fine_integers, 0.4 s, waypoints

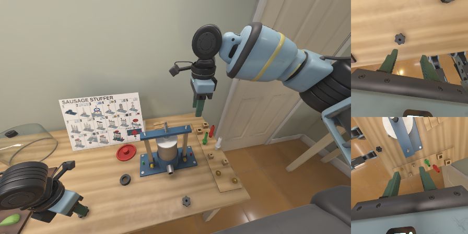R 501 -166 1111, 0 1 -100, 99 -15 0, 45. L 347 290 875, -1 0 -100, -39 -92 0, 54. Base. Head -12 40. Camera 178 -18 1363, 75 -16 -64, -21 -98 0
50103,-16574,111098,-23863,-20412,-114,4477,34719,28984,87475,-30773,6293,143,5431,0,0,0,-2078,6975

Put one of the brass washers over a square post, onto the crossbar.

45028,-24847,108685,-25116,-18797,-41,4477,34694,28983,87473,-30767,6289,141,5431,0,16,2,-2096,6961
